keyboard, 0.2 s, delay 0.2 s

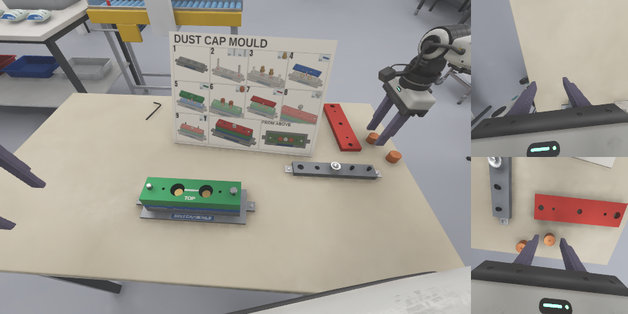R 427 433 444, 0 100 0, 6 0 100, 56. L -389 335 169, 0 100 0, 6 0 100, 70. Base. Camera 466, 0 77 63, 100 0 0

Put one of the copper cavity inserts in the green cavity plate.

R> x36
